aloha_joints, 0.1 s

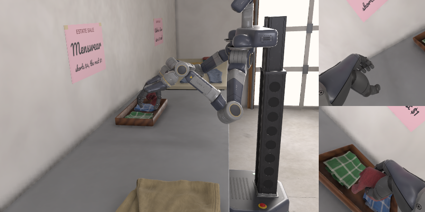R joints 11 60 -65 83 22 -77 48, 595 14 886, 14 2 -99, 98 17 14, 32, tips 15 24 124, 20 70 125, 4 72 125, -12 67 122, -28 68 109. L joints 70 47 -45 103 38 -79 5, 522 422 952, 26 4 -97, -95 -16 -26, 51, tips 15 -14 124, 21 -80 126, 4 -79 125, -13 -80 122, -27 -82 110. Torso joints 513. Base. Camera 228 1703 1357, 18 -94 -30, -98 -17 -5
[1.216, 0.812, -0.788, 1.805, 0.668, -1.382, 0.082, 0.53, 0.015, -0.014, 0.124, 0.021, -0.080, 0.126, 0.004, -0.079, 0.125, -0.013, -0.080, 0.122, -0.027, -0.082, 0.110, 0.197, 1.046, -1.137, 1.453, 0.377, -1.346, 0.840, 0.34, 0.015, 0.024, 0.124, 0.020, 0.070, 0.125, 0.004, 0.072, 0.125, -0.012, 0.067, 0.122, -0.028, 0.068, 0.109, 0.513, 0.000, 0.000, 0.000]

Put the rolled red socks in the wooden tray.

[1.217, 0.809, -0.788, 1.805, 0.667, -1.380, 0.080, 0.53, 0.015, -0.014, 0.124, 0.021, -0.080, 0.125, 0.004, -0.080, 0.125, -0.013, -0.080, 0.122, -0.027, -0.082, 0.110, 0.150, 1.068, -1.120, 1.329, 0.342, -1.305, 0.880, 0.33, 0.015, 0.025, 0.124, 0.020, 0.070, 0.125, 0.004, 0.073, 0.125, -0.012, 0.066, 0.122, -0.028, 0.068, 0.109, 0.513, 0.000, 0.000, 0.000]
